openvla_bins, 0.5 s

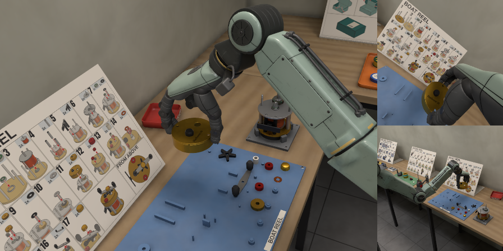R 9 9 765, 8 80 60, -87 -23 43, 83, tips 20 6 149, 31 108 150, 8 108 150, -13 51 67. Base. Camera 635, -8 -80 -60

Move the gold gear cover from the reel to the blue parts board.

128 193 169 128 129 130 151 128 128 128 128 128 128 128 128 128 128 128 128 128 128 128
